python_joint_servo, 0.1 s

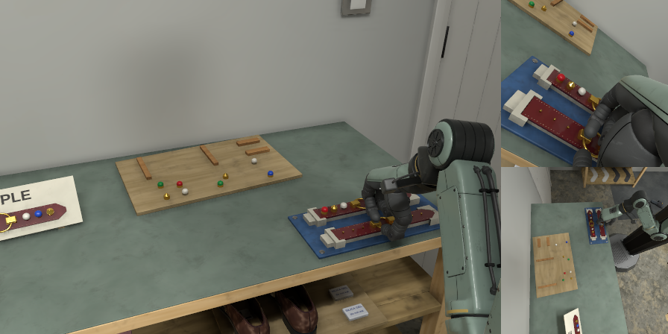R joints 44 -9 139 12 -94 -15, 392 -213 872, 2 -1 -100, 91 -41 2, 7, tips 22 38 129, 24 74 127, 8 52 89, -13 49 80. Torso joints 599. Base. Camera -10 431 1393, 68 -56 -48, -64 -77 -1
arm.servo_j([0.760, -0.154, 2.433, 0.207, -1.639, -0.254])
arm.gripper.move(0.007)
arm.move_thumb(0.022, 0.038, 0.129)
arm.move_index(0.024, 0.074, 0.127)
arm.move_middle(0.008, 0.052, 0.089)
arm.move_ring(-0.013, 0.049, 0.080)
torso.move(0.599)
base.move(0.000, 0.000, 0.000)

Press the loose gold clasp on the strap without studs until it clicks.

arm.servo_j([0.753, -0.148, 2.428, 0.196, -1.660, -0.251])
arm.move_thumb(0.023, 0.037, 0.129)
arm.move_index(0.023, 0.076, 0.132)
arm.move_middle(0.007, 0.052, 0.089)
torso.move(0.598)
